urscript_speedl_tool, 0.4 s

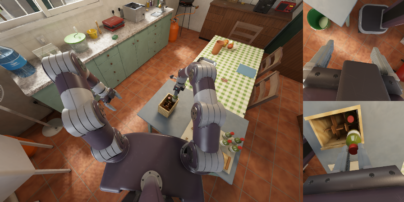R 218 710 518, 0 100 -1, 61 1 80, 23. L -253 643 378, 39 92 -9, -24 0 -97, 94. Base. Camera 950, 0 85 53, 100 0 0

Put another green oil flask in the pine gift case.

speedl(in_tool([0.000, -0.001, 0.144, 0.01, -0.01, 0.00]), a=5) # right
rq_move(255) # right
speedl(in_tool([0.000, 0.000, 0.000, 0.00, 0.00, 0.00]), a=5) # left
rq_move(0) # left
set_base([0.000, 0.000, 0.000])
